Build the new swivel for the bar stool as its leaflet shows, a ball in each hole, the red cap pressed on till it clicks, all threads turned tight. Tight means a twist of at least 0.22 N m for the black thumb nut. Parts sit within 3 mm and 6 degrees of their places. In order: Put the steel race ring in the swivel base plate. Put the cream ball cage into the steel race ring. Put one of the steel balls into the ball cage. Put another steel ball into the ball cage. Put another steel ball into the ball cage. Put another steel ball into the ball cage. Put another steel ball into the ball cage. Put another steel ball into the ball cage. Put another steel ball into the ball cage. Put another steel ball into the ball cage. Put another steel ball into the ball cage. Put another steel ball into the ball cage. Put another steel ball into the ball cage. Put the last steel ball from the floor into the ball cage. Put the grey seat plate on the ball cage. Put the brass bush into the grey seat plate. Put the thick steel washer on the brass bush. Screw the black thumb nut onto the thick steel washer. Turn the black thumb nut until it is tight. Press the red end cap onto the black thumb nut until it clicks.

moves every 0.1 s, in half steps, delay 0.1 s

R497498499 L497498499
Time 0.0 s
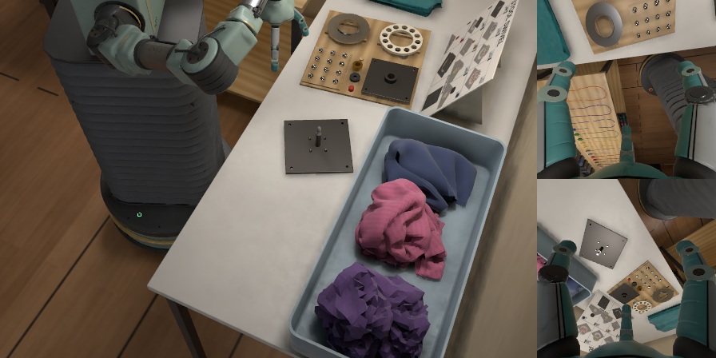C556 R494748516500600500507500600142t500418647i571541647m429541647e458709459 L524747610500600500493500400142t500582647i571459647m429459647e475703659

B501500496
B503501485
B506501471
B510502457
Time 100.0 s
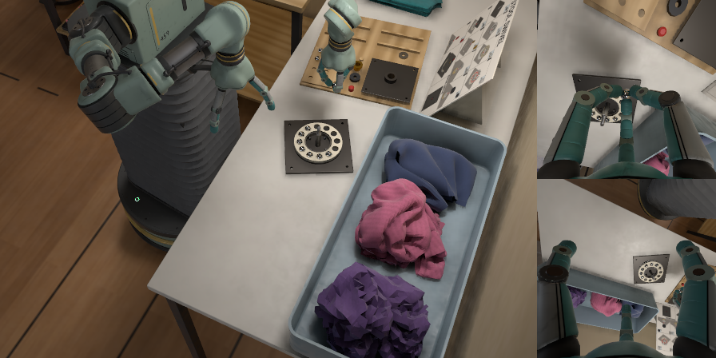C556 R469748467500600500557500582142t500418647i571541647m429541647e409709437 L536799521500600501580500560013t500514646i513492646m488493646e534747591

L494512374499474498500
L493526379499474498500i493506496m508504496
L493542386499474498500
L494564410497472499500
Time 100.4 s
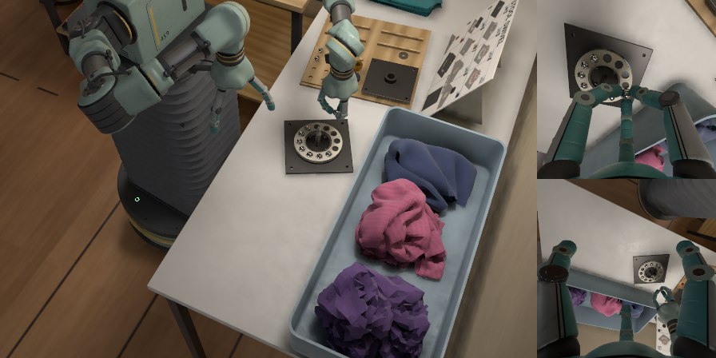C556 R469748466500600500557500582142t500418647i571541647m429541647e409709437 L535804499500600501569499573013t500514646i514493646m488493646e527749569

L495578433497474499500
L498578465499482498500
L499566484
L499546498
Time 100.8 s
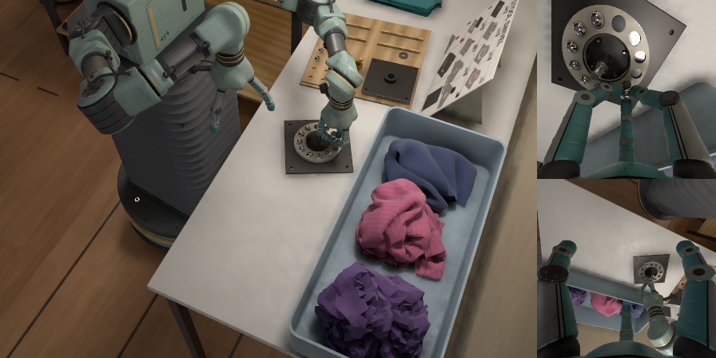C556 R469748466500600500557500582142t500418647i571541647m429541647e409709437 L534817490500600501560499580013t500514646i514493646m488493646e521757559

L499530503
L499514503497500499500
hold
hold
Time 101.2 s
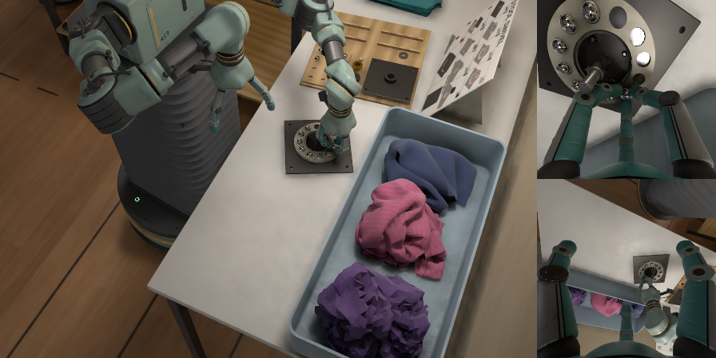C556 R469748466500600500557500582142t500418647i571541647m429541647e409709437 L534821489500600500559500580013t500514646i514493646m488493646e520760559

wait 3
L499498506
L500498507
hold
Li492504496m507504496
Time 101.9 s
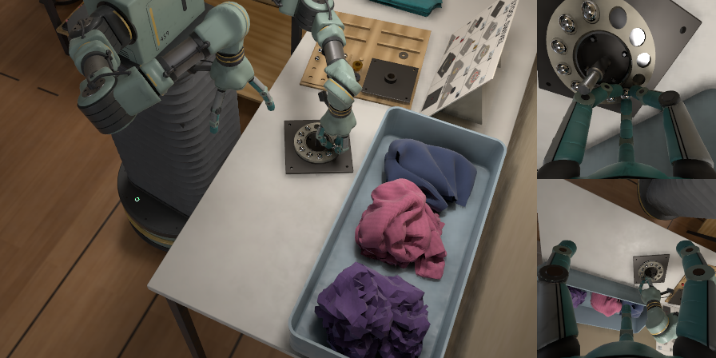C556 R469748466500600500557500582142t500418647i571541647m429541647e409709437 L535821490500600500559500580013t500514646i514493646m488493646e521760560

hold
hold
L499494503t500497499i496502498m504502498
L499492503t500501500i500501500m501500500
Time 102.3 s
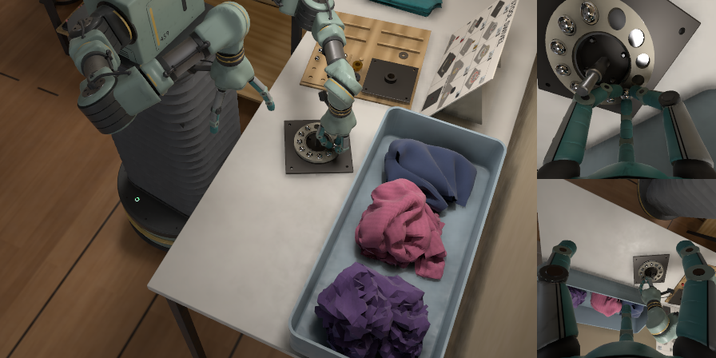C556 R469748466500600500557500582142t500418647i571541647m429541647e409709437 L535821490500600500559500580013t500514646i513492646m488493646e521760560

L499478503t500502500i502500500m499499500
L499458506t500503500i503499500m498499500
L497428514500510500500t500503500i503498500m496498500
L496406529500524500500t500504500m496498500
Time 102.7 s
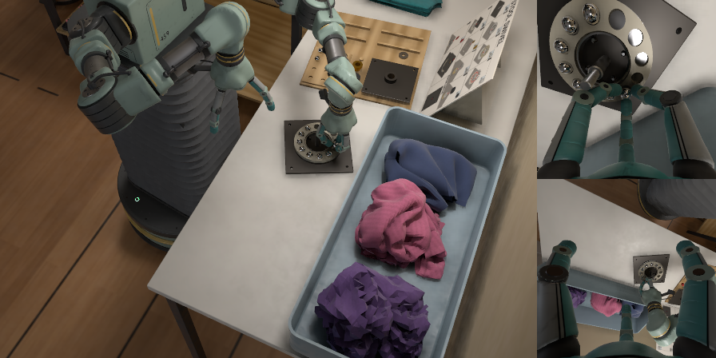C556 R469748466500600500557500582142t500418647i571541647m429541647e409709437 L535817490500600500560500580017t500517646i516492646m487492646e522756560

L494402555500536500500i502498500m496498500
L494414584500540500500t500502500
L491442608501542502500
L491464622501544502500t500501500
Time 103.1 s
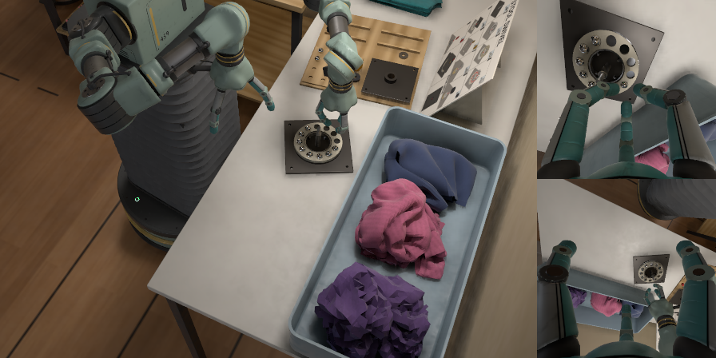C556 R469748466500600500557500582142t500418647i571541647m429541647e409709437 L534801500501600499575500566024t500520647i518490646m483490646e529746573

L489484629501546502500
L490492630500546500500
L490500630501544502500
L491504629503544501500
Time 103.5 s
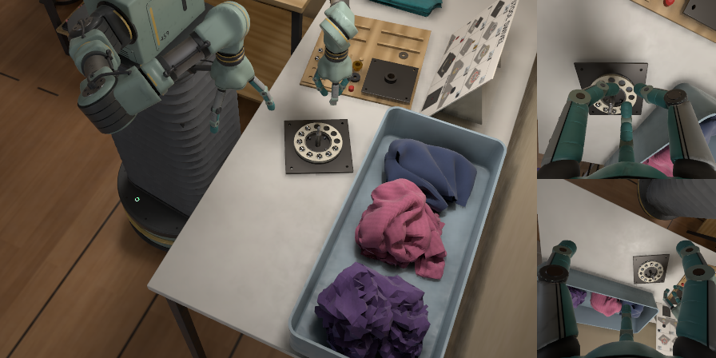C556 R469748467500600500557500582142t500418647i571541647m429541647e409710437 L532799522501600499590500543025t500521646i518490646m482490646e534745596

L491508629503544501500
L489510629501544502500
L489512629501544502500
L489516629501544502500
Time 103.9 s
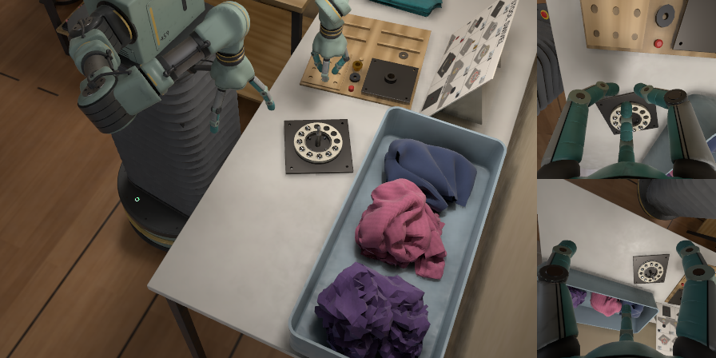C556 R469748467500600500557500582142t500418647i571541647m429541647e409710437 L531800545500600500598500518025t500521646i518490646m482490646e534744618

L489522626502544499500
L490530623500544500500
L491546615500544500500
L492560605501544502500
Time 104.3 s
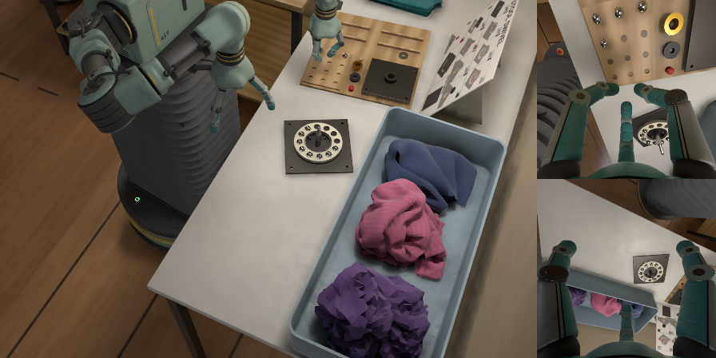C556 R469748467500600500557500582142t500418647i571541647m429541647e409710437 L530805567500600500600500491025t500521646i518490646m482490646e529745640

L493570578502536499500
L493572553502526499500
L496558527500514500500
L498542511
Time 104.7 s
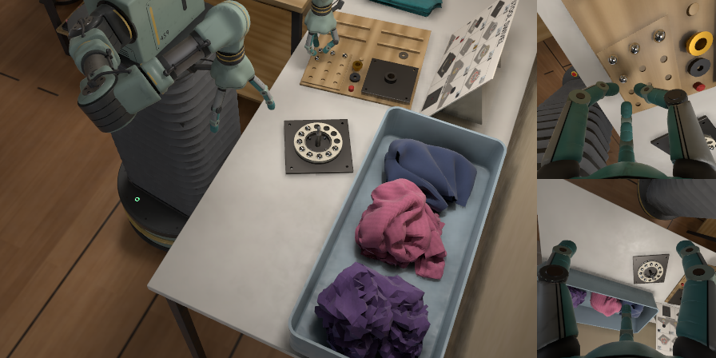C556 R469748467500600500557500582142t500418647i571541647m429541647e409710437 L529816579500600500596500472025t500521646i518490646m482490646e524749649

L498520501500502500500
hold
hold
hold
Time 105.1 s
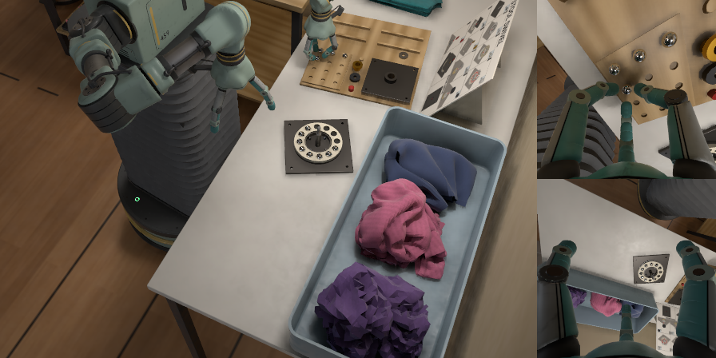C556 R469748467500600500557500582142t500418647i571541647m429541647e409710437 L529822581500600500595500469025t500521646i518490646m482490646e523751650

hold
hold
hold
L498498497
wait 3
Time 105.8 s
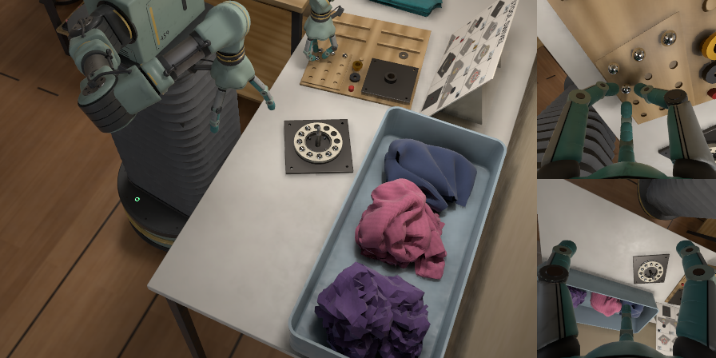C556 R469748467500600500557500582142t500418647i571541647m429541647e409710437 L529822580500600500595500469025t500521646i518490646m482490646e524751650

L497506499
L497516499
L497522499
L497518499
L497510499
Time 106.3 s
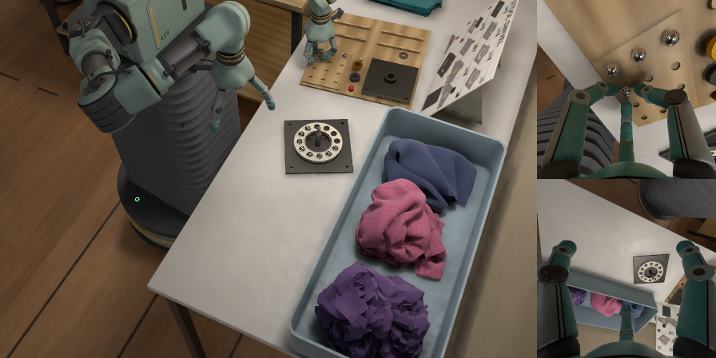C556 R469748467500600500557500582142t500418647i571541647m429541647e409710437 L529825580500600500595500469025t500521646i518490646m482490646e524753649

hold
L498500501
hold
hold
Lt500495500i496502500m504502500
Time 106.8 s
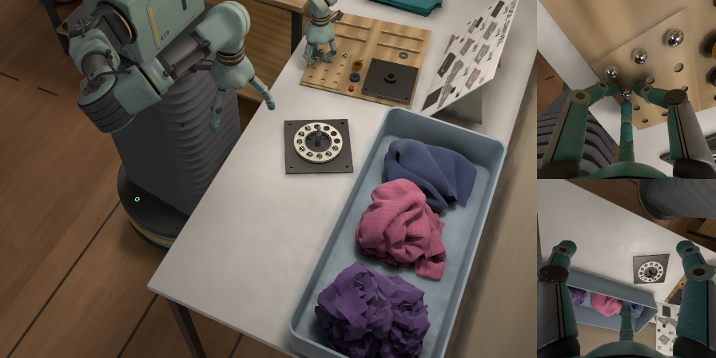C556 R469748467500600500557500582142t500418647i571541647m429541647e409710437 L528826580500600500595500469025t500521646i518490646m482490646e524753649

hold
hold
Lt500495500i496502500m504502500
Lt500495500i496502500m504502500
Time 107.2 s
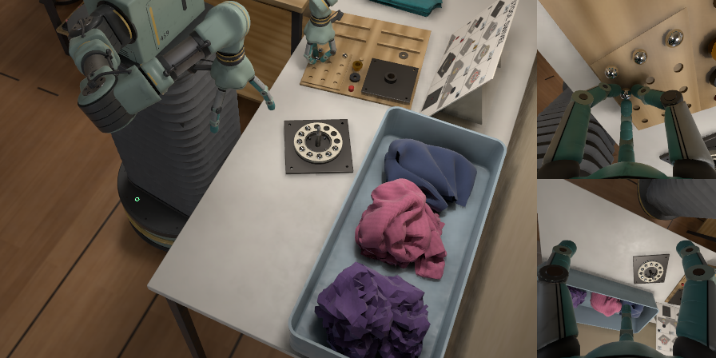C556 R469748467500600500557500582142t500418647i571541647m429541647e409710437 L529826580500600500595500469017t500516647i515491646m486492646e524753649

Lt500499500i501500500m504502500
L497500499t500501500i501500500m502501500
Lt500496498i495503498m504503498
Lt500492497i490506496m507504496
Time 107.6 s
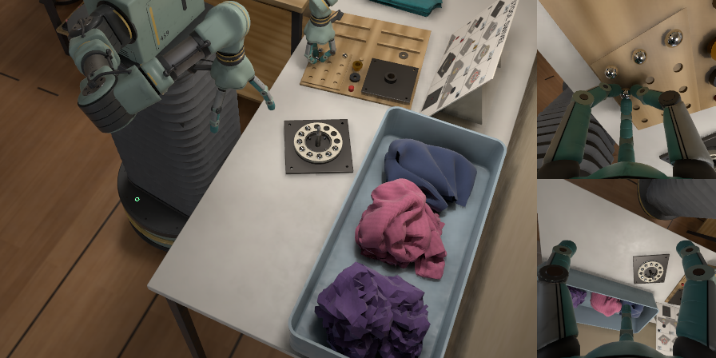C556 R469748467500600500557500582142t500418647i571541647m429541647e409710437 L529826580500600500595500469015t500515647i515491647m488493647e524753649

Li490506495
L497490499t500493497m507504496
L497474499
L500452483
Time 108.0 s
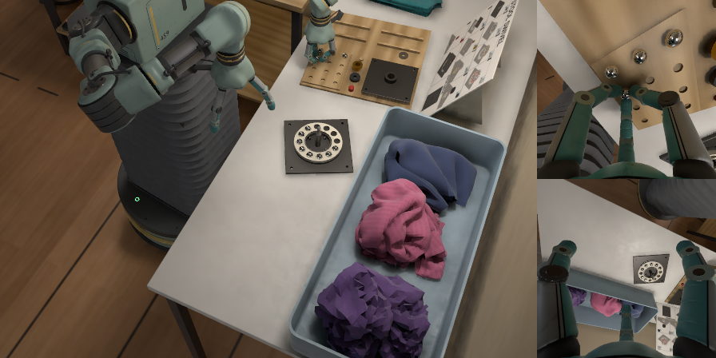C556 R470748467500600500557500582142t500418647i571541647m429541647e409710437 L529825580500600500595500469013t500514647i514492646m489493646e524753649

L502432457500502500500
L504424425500504500500
L506430399500506500500
L508440383500506500500
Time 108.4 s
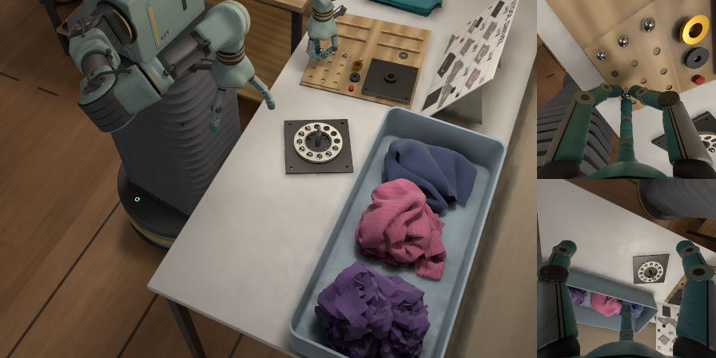C556 R469748467500600500557500582142t500418647i571541647m429541647e409709437 L530813569500600500594500467013t500514647i514492646m489493646e529748639

L509446378500506500500
L507452376500506500500
L509456375
L509466375499506498500
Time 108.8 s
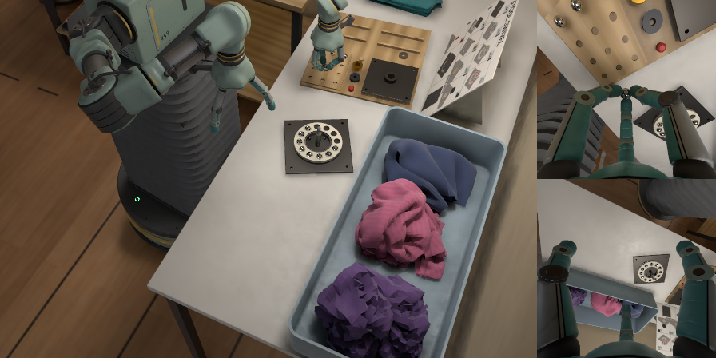C556 R470748467500600500557500582142t500418647i571541647m429541647e409709437 L532805547500600500593500464013t500514647i514492646m489493646e534745618

L510482372499506498500
L510498372499506498500
L510510370500506500500
L510518372
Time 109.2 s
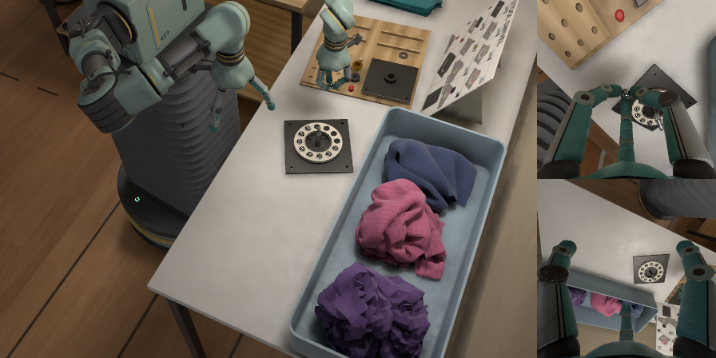C556 R469748467500600500557500582142t500418647i571541647m429541647e409709437 L534803525500600500592500460013t500514647i514492646m489493646e534743595

L510524372499506498500
L509536382
L507548393499506498500
L506560421
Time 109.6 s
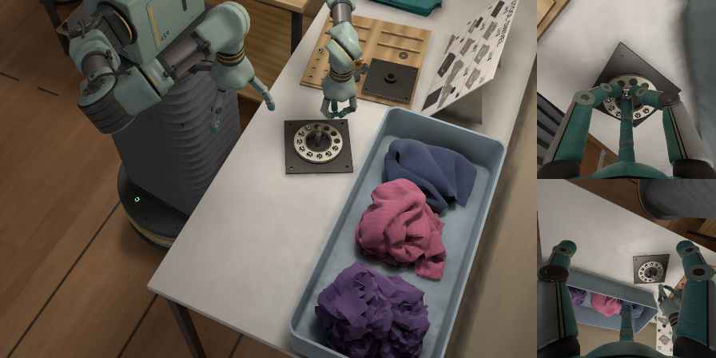C556 R469748466500600500557500582142t500418647i571541647m429541647e409709437 L536809503499600501591501457013t500514647i514492646m489493646e529746573

L505564451499504498500
L503556479
L501540494
L499522503
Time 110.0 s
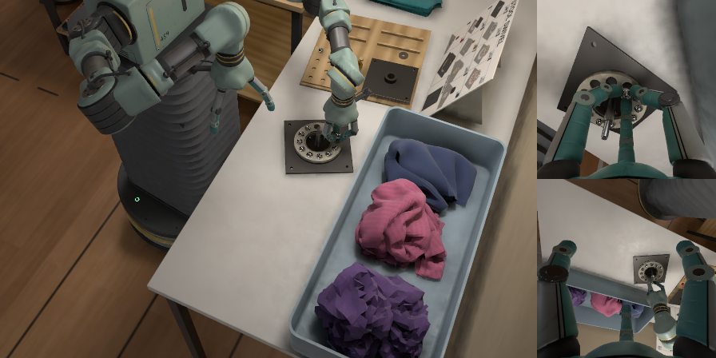C556 R469748466500600500557500582142t500418647i571541647m429541647e409709437 L536820496500600501590501456013t500514647i514492646m489493646e525753565

hold
hold
hold
hold
L499498503
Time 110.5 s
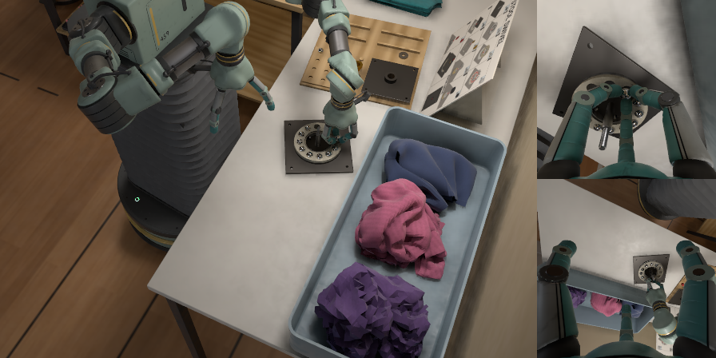C556 R469748466500600500557500582142t500418647i571541647m429541647e409709437 L536821496500600500590500456013t500514647i514492646m489493646e525754565

Lt500496498i496503498m503502498
L499496503t500501500i499500500m501500500
L498486504t500502500i501499500m499499500
L498470504t500503500i502499500m498499500
L502454521500496500500t500503500i503498500m497498500
L507446549500488500500t500505500i504498500m495497500
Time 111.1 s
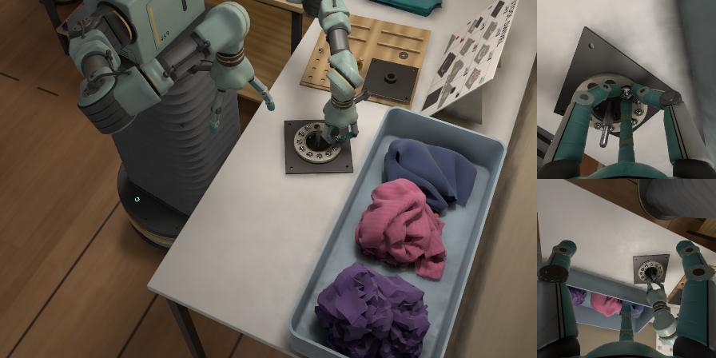C556 R469748466500600500557500582142t500418647i571541647m429541647e409709437 L536819496500600500590500456017t500517647i515491647m487492646e526751566

L513454586500480500500i503499500
L517468614498474501500
L521484633500470500500m498499500
L523494640500468500500
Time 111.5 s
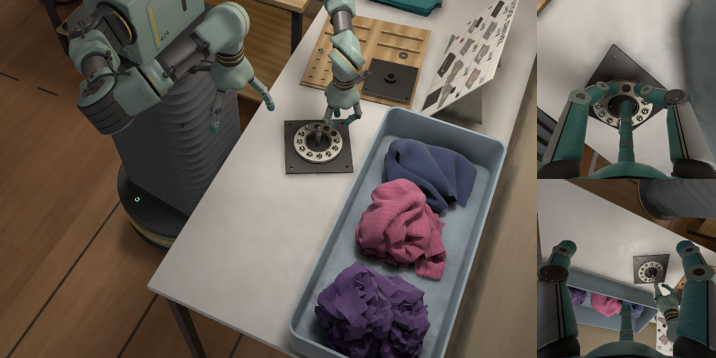C556 R469748466500600500557500582142t500418647i571541647m429541647e409709437 L539812511500600500594500467025t500521647i518490647m483490646e532748585

L520500639500468500500
L522502638501468502500
L522502638501468502500
L522500638501468502500
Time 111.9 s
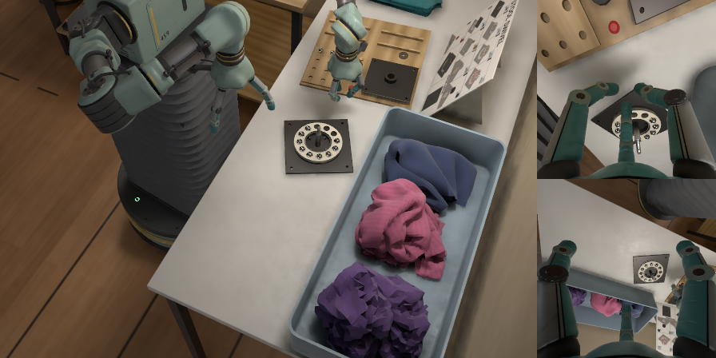C556 R469748467500600500557500582142t500418647i571541647m429541647e409710437 L543812535501600500599499486026t500521647i518490647m482489646e535749609

L520500639500470500500
L519500637500470500500
L519504637500470500500
L519508635501468502500
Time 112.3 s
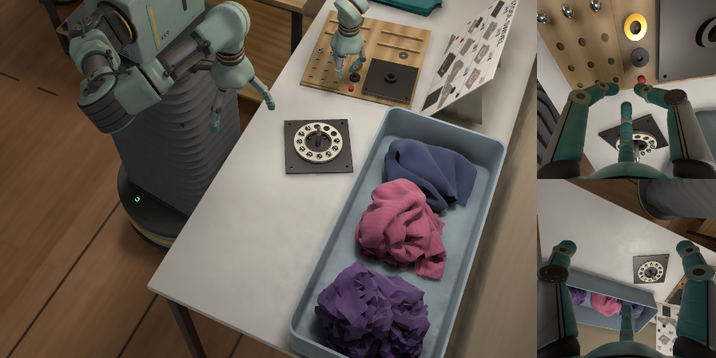C556 R469748467500600500557500582142t500418647i571541647m429541647e409710437 L547812560501600499600499505026t500521647i518490647m482489646e531749632

L517520621501472502500
L514534599501476502500
L509540566502484499500
L504538534
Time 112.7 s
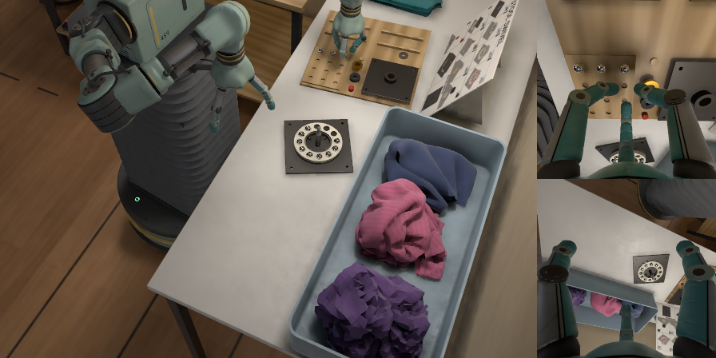C556 R469748467500600500557500582142t500418647i571541647m429541647e409710437 L550817580500600499598500522026t500521647i518490647m482489646e525751647

L500526510
L498514501500500500500
hold
hold
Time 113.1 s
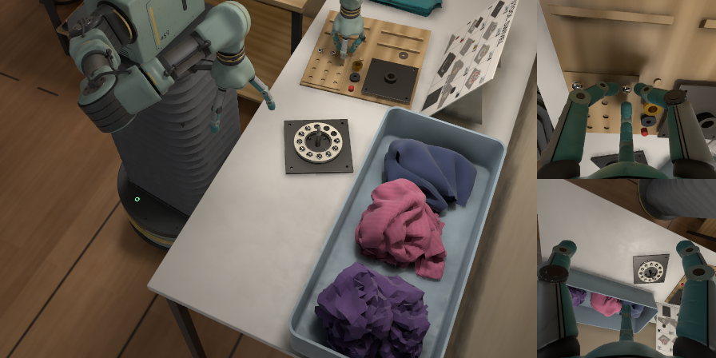C556 R470748467500600500557500582142t500418647i571541647m429541647e409710437 L551822583500600500597500524026t500521647i518490647m482489646e525752648

hold
L498506501
L498516501
L498520501
